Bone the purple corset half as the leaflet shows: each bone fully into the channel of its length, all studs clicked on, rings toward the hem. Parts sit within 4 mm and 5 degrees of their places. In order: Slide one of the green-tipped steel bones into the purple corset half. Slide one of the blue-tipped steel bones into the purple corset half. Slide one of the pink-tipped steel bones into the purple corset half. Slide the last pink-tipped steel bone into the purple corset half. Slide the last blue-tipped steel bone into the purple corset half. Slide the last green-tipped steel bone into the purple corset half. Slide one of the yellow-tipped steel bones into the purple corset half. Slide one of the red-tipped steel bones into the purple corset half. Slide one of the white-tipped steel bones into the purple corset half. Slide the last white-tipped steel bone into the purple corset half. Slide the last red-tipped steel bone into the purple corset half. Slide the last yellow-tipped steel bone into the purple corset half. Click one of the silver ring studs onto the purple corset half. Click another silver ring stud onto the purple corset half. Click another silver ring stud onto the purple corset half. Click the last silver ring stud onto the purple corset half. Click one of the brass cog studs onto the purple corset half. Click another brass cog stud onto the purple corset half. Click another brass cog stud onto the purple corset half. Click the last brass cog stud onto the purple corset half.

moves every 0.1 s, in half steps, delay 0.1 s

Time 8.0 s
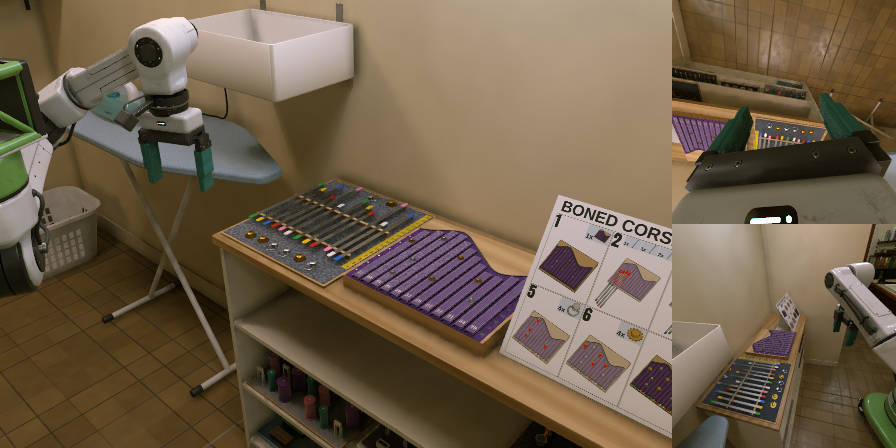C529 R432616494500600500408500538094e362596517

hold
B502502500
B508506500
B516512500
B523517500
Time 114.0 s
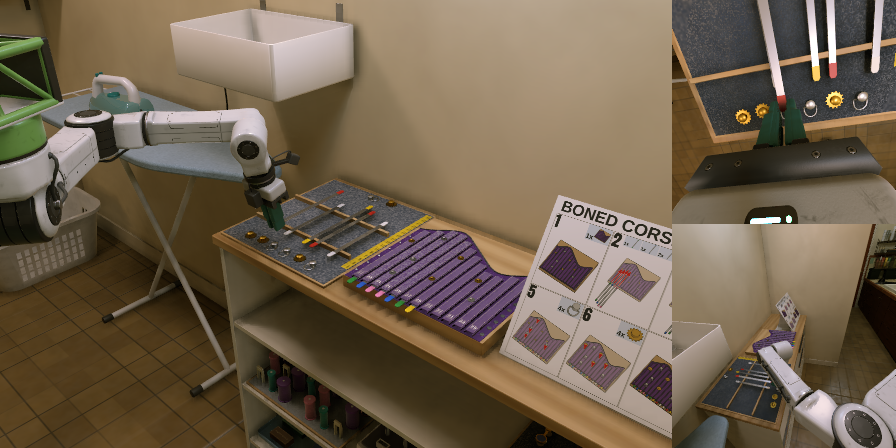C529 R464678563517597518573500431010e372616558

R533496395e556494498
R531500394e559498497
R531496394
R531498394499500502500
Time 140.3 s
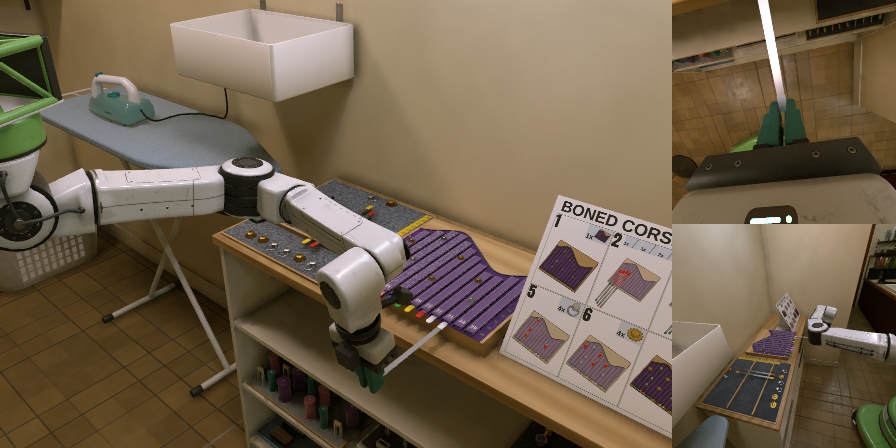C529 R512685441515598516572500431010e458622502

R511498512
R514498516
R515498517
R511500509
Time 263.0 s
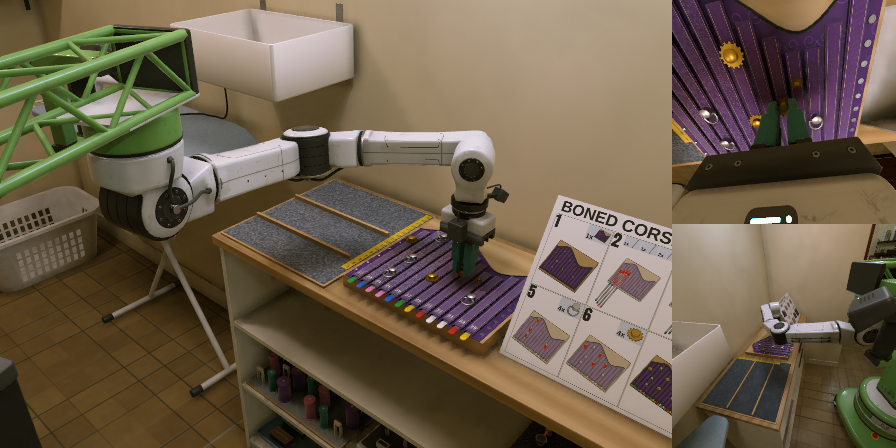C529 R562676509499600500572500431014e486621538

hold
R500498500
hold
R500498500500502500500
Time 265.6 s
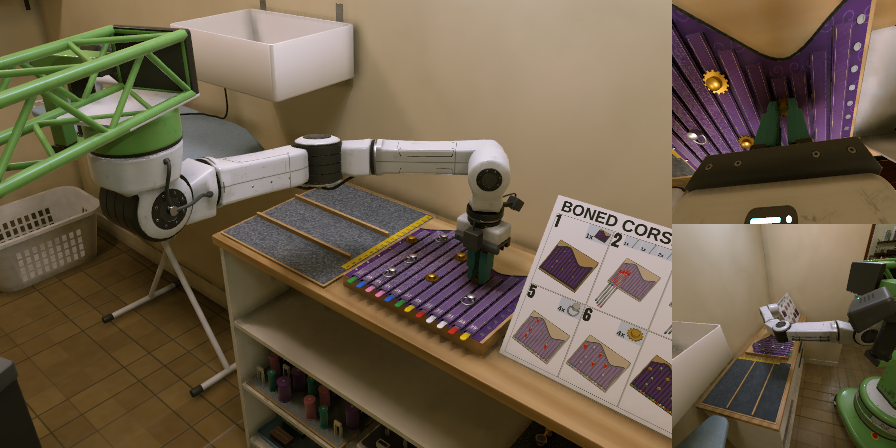C529 R569681510500600500572500430014e490624533

R500492500
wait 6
R500494500
hold
R500496500
hold
hold
R500496500500500500510
R500496500500500500508
hold
hold
hold
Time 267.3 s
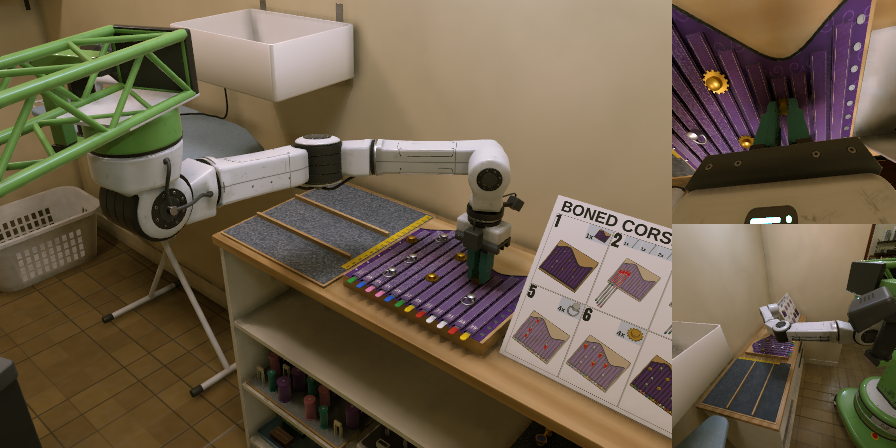C529 R569681510500600500572500430020e490624533

hold
hold
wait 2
R498480499
R493462496501500498500e494474510
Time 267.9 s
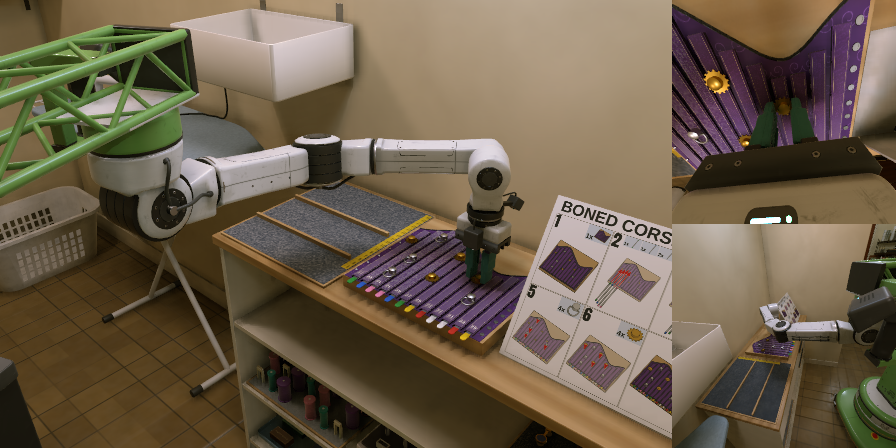C529 R569680510500600500572500430022e490623534

R476452482507500493500
R453454466513500487540
R437464453518500483540
R427474447521498482540
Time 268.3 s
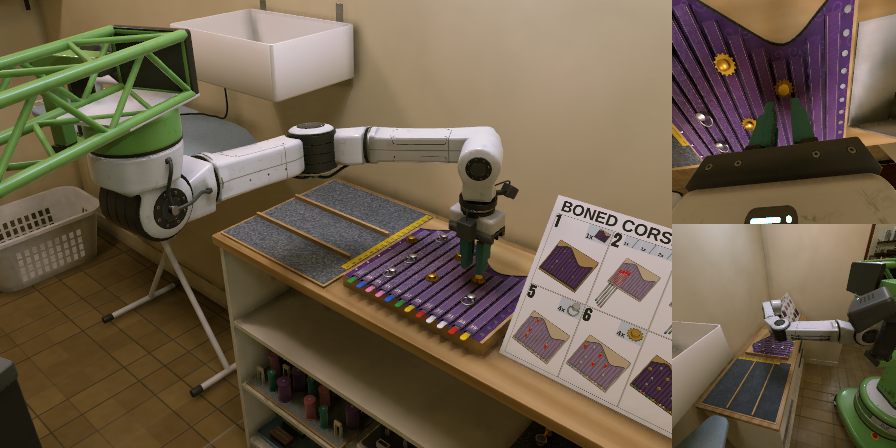C529 R562671505507600506572499430022e484617540

R424480445522498481540
R425480443520500480540e482470517
R425480443520500480537e496468507
R425478443521500482500
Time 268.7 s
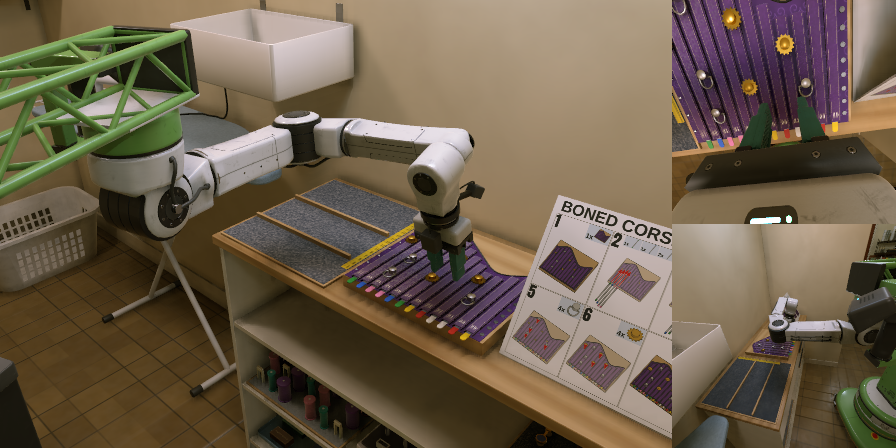C529 R547667494522595521572499431047e480612543

R427476444521500482500e520452484
R432482447520500484500e530434472
R446484459516500486500e530430467
R463490472510500492500e524444470
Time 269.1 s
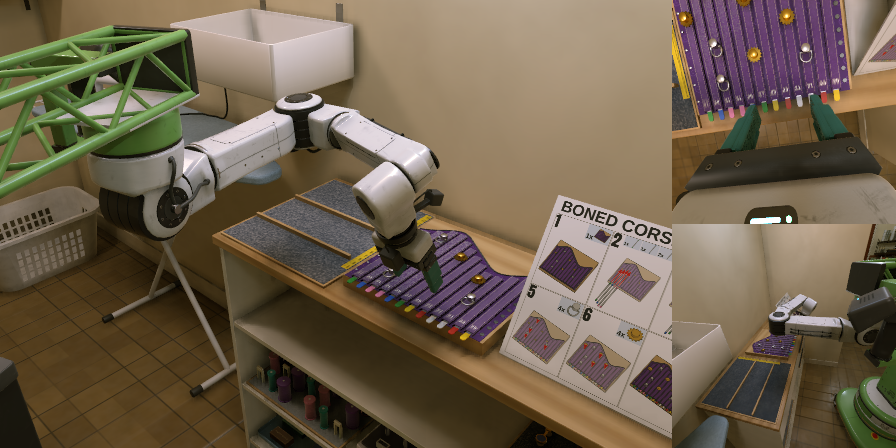C529 R534663484533588533572500431070e483604540

R481492485505500496500e513466482
hold
hold
hold
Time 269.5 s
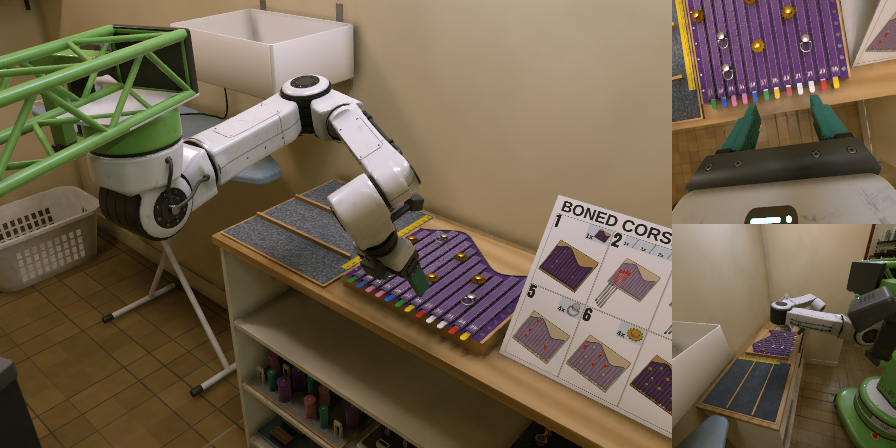C529 R528661480537585538572500431070e486596536

hold
hold
hold
hold
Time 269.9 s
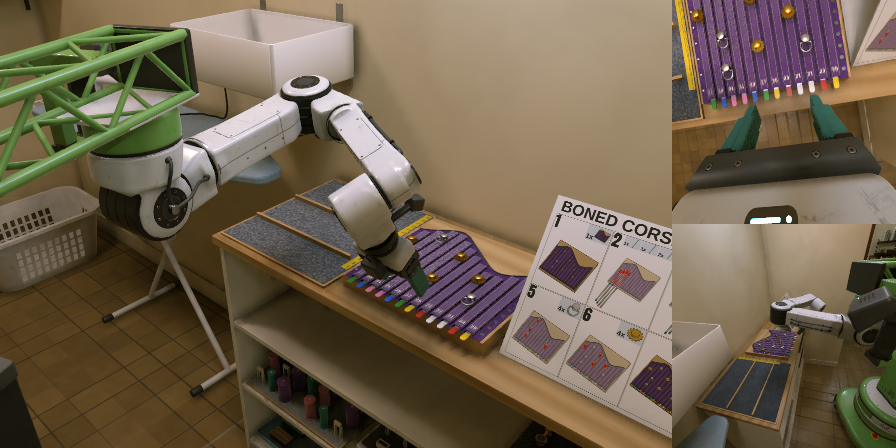C529 R529661480536585538572500431070e486596536

hold
hold
hold
hold
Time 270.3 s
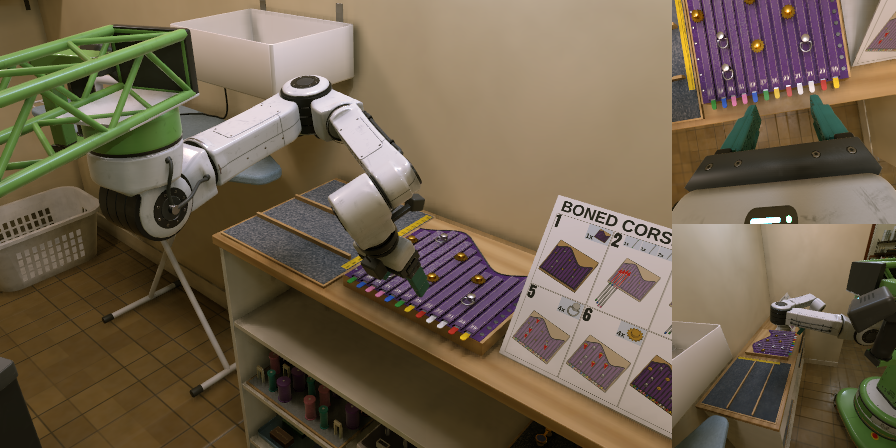C529 R529661480536585538572500431070e486596536

done
